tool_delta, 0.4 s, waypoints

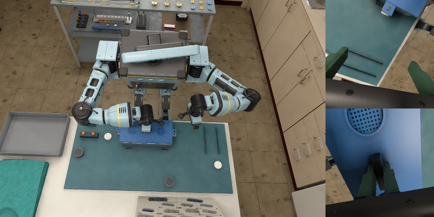R -26 1227 530, 0 100 0, -1 0 -100, 13. L 222 1130 540, 0 100 0, -18 0 98, 110. Base. Camera 1358, 5 88 48, 100 -5 0

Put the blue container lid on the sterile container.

R499494503493504500487 L500500500 B500500500
